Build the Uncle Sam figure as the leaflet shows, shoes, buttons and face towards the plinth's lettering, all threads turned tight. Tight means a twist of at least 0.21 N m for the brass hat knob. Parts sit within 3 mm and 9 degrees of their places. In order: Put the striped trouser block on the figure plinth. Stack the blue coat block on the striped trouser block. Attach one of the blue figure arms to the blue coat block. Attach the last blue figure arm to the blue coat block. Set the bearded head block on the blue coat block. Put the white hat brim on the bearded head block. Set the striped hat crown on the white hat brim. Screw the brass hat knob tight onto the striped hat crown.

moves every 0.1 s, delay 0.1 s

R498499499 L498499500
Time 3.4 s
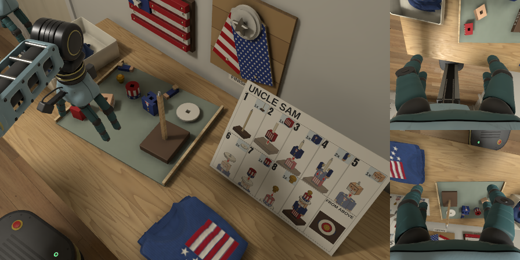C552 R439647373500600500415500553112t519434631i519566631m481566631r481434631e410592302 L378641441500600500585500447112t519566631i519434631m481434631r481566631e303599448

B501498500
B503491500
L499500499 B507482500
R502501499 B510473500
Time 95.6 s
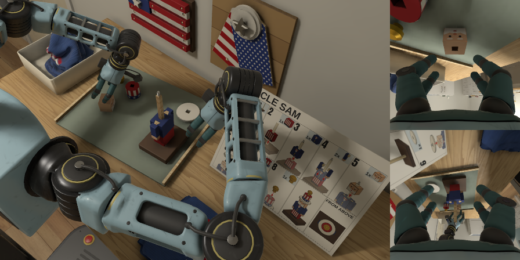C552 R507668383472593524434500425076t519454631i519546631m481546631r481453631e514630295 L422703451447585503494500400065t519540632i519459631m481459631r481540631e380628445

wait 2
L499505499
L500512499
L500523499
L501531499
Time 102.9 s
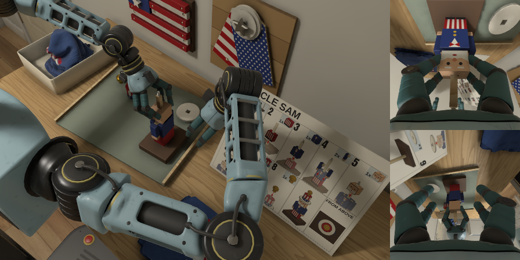C552 R507668383472593524434500425076t519454631i519546631m481546631r481453631e514630295 L474685413544585469556501583041t519528630i519471631m481471631r481528631e379611442

hold
L499501500
hold
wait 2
Rt500494500i500506500m500506500r500495500 Lt500486497i500524493m500523493r500478494
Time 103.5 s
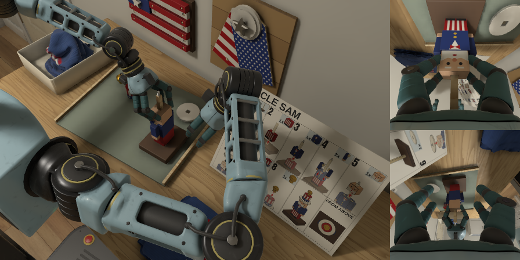C552 R507668383472593524434500425076t519454631i519546631m481546631r481453631e514630295 L474686413544585470556501583041t519528630i519471631m481471631r481528631e379611442

Lt500501500i500501500m500501500r500501500
Lt500502500i500498500m500498500r500502500
Lt500504500i500496500m500496500r500504500
Lt500509500i500491500m500491500r500509500
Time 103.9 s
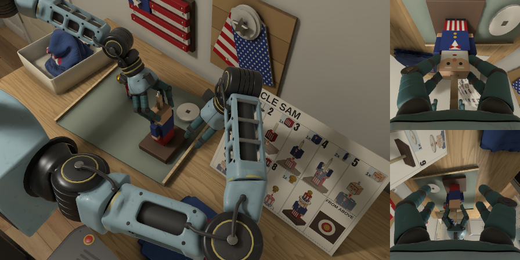C552 R507668383472593524434500425085t519449631i519550631m481551631r481450631e514630295 L474686413544585470556501583044t519529631i519469631m481469631r481530631e379611442

Lt500510500i500490500m500491500r500510500
Lt500507500i500494500m500494500r500507500
Lt500502500i500498500m500498500r500503500
R497499503500502499500 Li500501500
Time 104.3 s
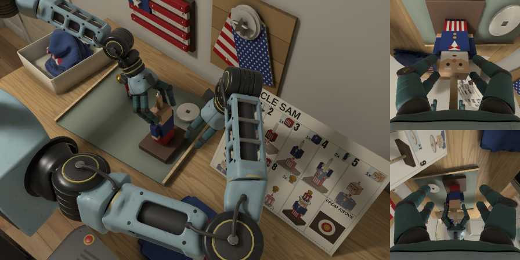C552 R507668383472593524434500425087t519448631i519552631m481552631r481449631e514630295 L474686413544585470556501583063t519539631i519460631m481461631r481539631e379611442

R496499509499507498500
R493499520496514496500 L497497500
R490499532492524494500 L495493502
R486499545489532492500 L490487506
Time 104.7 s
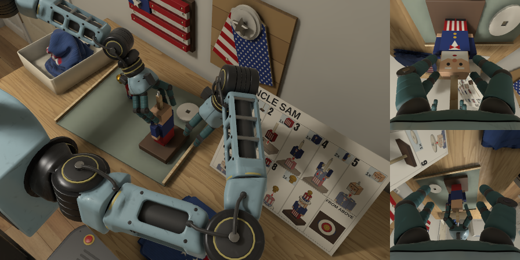C552 R506668386475594525430500429087t519448631i519552631m481552631r481449631e515631297 L474686413544585470556501583062t519539631i519461631m481461631r481539631e379611442

R483499555486539491500 L483481511500501501500
R482499561484542491500 L473479517
R481501562483544492500e498496595 L463479524501501501500
R482506561484540494500 L454483531501500502500
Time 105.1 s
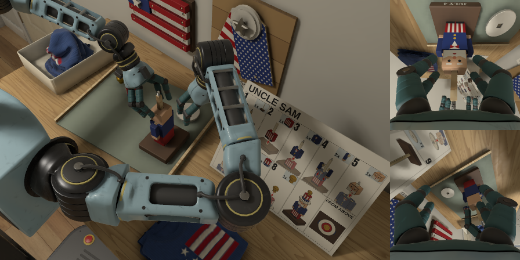C552 R503669401491598517409498459087t519448631i519552631m481552631r481449631e519632318 L470681416543585470556501583062t519539631i519461631m481461631r481539631e374609443

R483515557487533496500 L448487535502500502500e450493509
R485527551491524497500 L444490538502501503500e448496507
R487539545495515498500 L442492539502501503500
R488548541 L441493539502501504500
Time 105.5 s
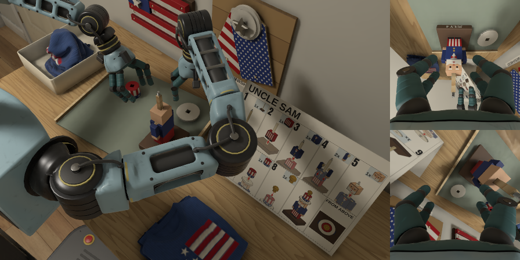C552 R498672419499600502400499497087t519448631i519552631m481552631r481449631e515632344 L455677426542586471556500583062t519539631i519461631m481461631r481539631e359606446

R489554538 L441492539502501504500
R490556536500501500500 L441493539502501504500
R491556535 L441493540502501503500
R492551530 L441493540502501503500
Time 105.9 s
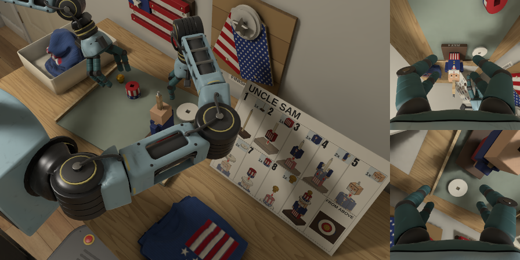C552 R495688432500600499400500504087t519448631i519552631m481552631r481449631e508637357 L437674439539588473557500582062t519539631i519461631m481461631r481539631e341607447

R493543524 L441493540502501504500e456507490
R496533516 L441493540502501504500
R498522509 L441493540503501504500
R500513503 L441493540503500504500
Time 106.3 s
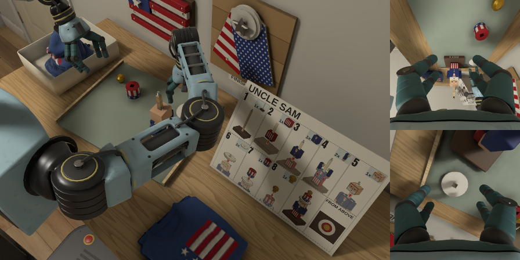C552 R493701440500600499400500504087t519448631i519552631m481552631r481449631e502642365 L421672450537589474557500582062t519539631i519461631m481461631r481539631e326610444

L441493540
L443493539502500504500
L446494536502501504500
L454495531
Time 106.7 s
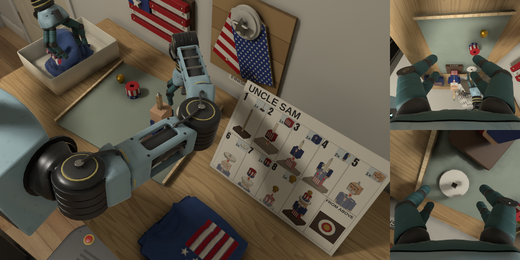C552 R492705442500600500400500504087t519448631i519552631m481552631r481449631e501644366 L401670465534591476557500582062t519539631i519461631m481461631r481539631e315615440

L465496524502501503500
L477497516
L487498508
hold
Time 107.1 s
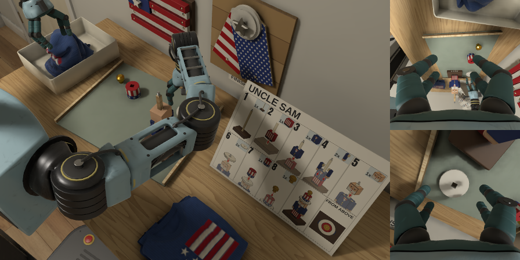C552 R492706442500600500400500504087t519448631i519552631m481552631r481449631e501644366 L388669474531592478558500581062t519539631i519461631m481461631r481539631e311617438

hold
hold
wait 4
L501499498
R501500498 L502499497
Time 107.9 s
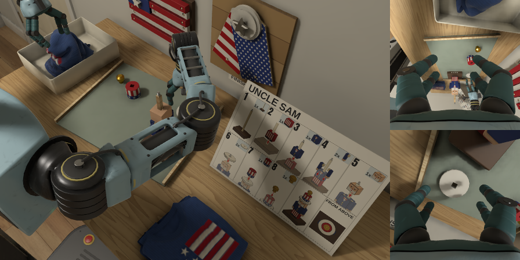C552 R492706442500600500400500504087t519448631i519552631m481552631r481449631e501644366 L387669475531593478558500581062t519539631i519461631m481461631r481539631e310617438

R502500498
hold
hold
hold
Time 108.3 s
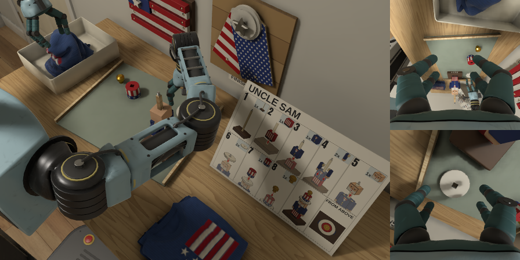C552 R493706442500600500400500504087t519448631i519552631m481552631r481449631e501644366 L387669474531593478558500581062t519539631i519461631m481461631r481539631e311617438

R500505498
R501513498500499500500
R501524497
R501532497501498500500
R501533498
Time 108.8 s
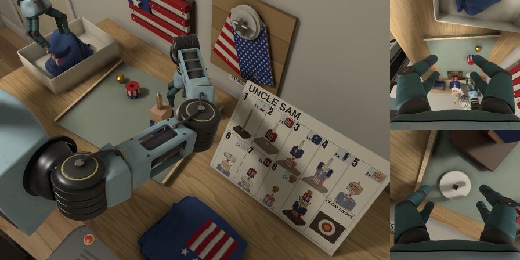C552 R493709442500600499400500503087t519448631i519552631m481552631r481449631e500645366 L387669474531593478558500581062t519539631i519461631m481461631r481539631e311617438

R501530498
R500523499
R500516498
hold
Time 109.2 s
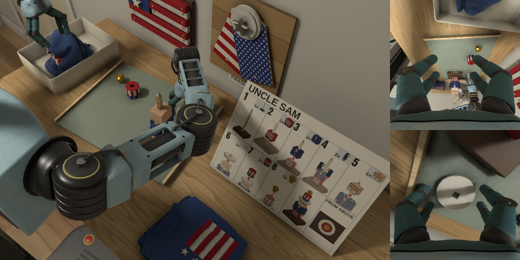C552 R493719441500600500400500502087t519448631i519552631m481552631r481449631e499649366 L387669474531593478558500581062t519539631i519461631m481461631r481539631e311617438

hold
R500501499500500500500
hold
hold
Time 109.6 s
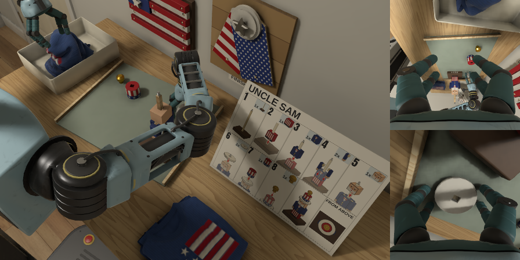C552 R493721441500600500400500502087t519448631i519552631m481552631r481449631e498650366 L387669474531593478558500581062t519539631i519461631m481461631r481539631e311617438

hold
Rt500505500i500494500m500494500r500505500
R500499498t500512500i500488500m500488500r500511500
Ri500488500m500488500
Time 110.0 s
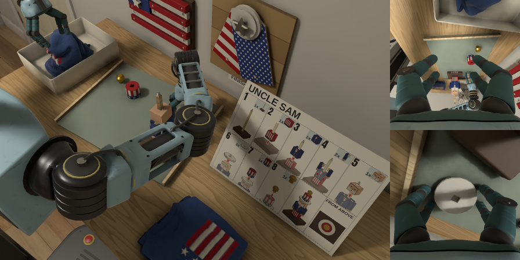C552 R493721442500600500400500502086t519449631i519551631m481551631r481449631e498650366 L387669474531593478558500581062t519539631i519461631m481461631r481539631e311617438

Rt500510500i500490500m500489500r500511500
Rt500507500i500488500m500488500r500511500
Rt500519497i500470495m500470495r500529495
Rt500530493i500454486m500453486r500545487
Rt500531493i500454485m500453485r500546486
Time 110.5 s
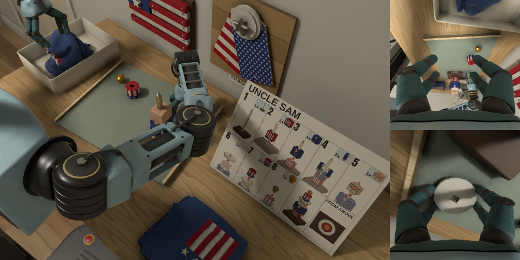C552 R493721441500600500400500502067t519459631i519541631m481542631r481458631e498650366 L387669474531593478558500581062t519539631i519461631m481461631r481539631e311617438

hold
R500495499t499527495i500456487m500456487r500542488
R500489498t499525495i500458488m500458488r500540489
R499477496t499524496i500460489m500459490r500539490
